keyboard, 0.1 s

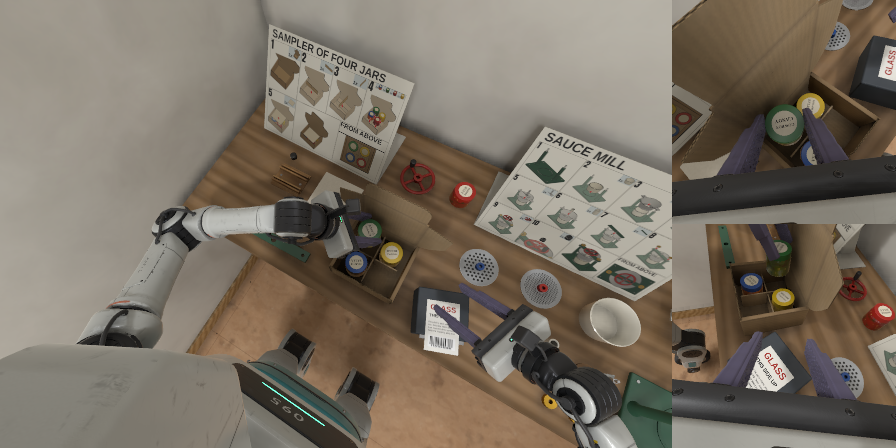R 206 690 61, -43 70 56, 79 0 61, 63. L 36 697 227, 54 82 18, 31 0 -95, 55. Base. Camera 1624, -6 94 33, 100 6 0

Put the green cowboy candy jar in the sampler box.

R> d5 w8 k2 e2 z9 L> f13 s1 x10
